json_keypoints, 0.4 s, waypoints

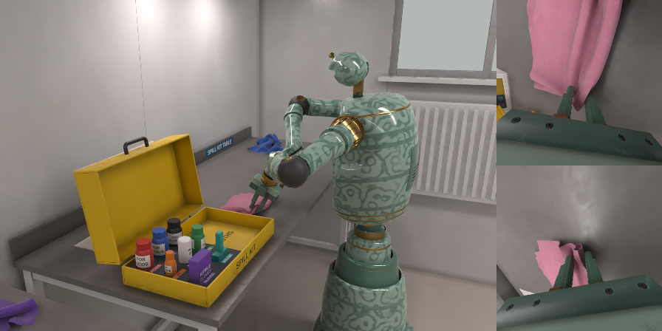R 379 138 32, 43 0 -90, -90 1 -43, 22. L 382 301 30, 43 1 -90, -90 -1 -43, 22. Base. Camera -253 1681 667, 41 -86 -30, -90 -43 -1
{"right": {"points": [327.5, 138.1, 140.6, 397.7, 138.3, 41.0, 359.8, 138.6, 23.1]}, "left": {"points": [330.3, 299.1, 138.2, 363.1, 300.5, 20.9, 400.7, 300.7, 38.8]}, "base": [0.0, 0.0, 0.000]}

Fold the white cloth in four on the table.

{"right": {"points": [345.7, 133.0, 212.1, 384.4, 133.6, 96.3, 339.9, 133.5, 90.1]}, "left": {"points": [347.4, 298.1, 210.9, 342.2, 298.1, 89.0, 386.4, 298.4, 95.2]}, "base": [0.0, 0.1, 0.000]}
